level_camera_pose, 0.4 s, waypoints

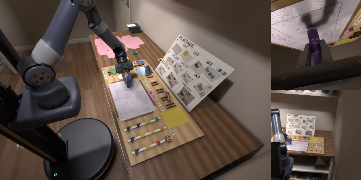R -38 527 584, 28 64 -72, 93 0 36, 23. Base. Camera 594, 1 72 70, 100 -1 0
R490632396528564428593500536023 B500500500

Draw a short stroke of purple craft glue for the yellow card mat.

R497632398528564428593500536000
